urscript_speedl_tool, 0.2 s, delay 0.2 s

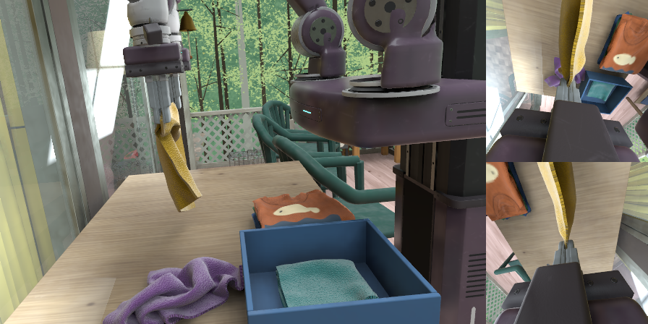R -169 83 892, 1 100 0, -100 1 -7, 4. L -153 83 676, 2 100 -4, 100 -1 8, 4. Base. Camera 373, -2 26 97, 100 8 0

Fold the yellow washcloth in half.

speedl(in_tool([-0.020, 0.000, -0.003, -0.02, 0.01, -0.01]), a=5) # right
rq_move(255) # right
speedl(in_tool([0.008, -0.001, -0.003, -0.02, -0.19, 0.00]), a=5) # left
rq_move(255) # left
set_base([0.000, 0.000, 0.00])
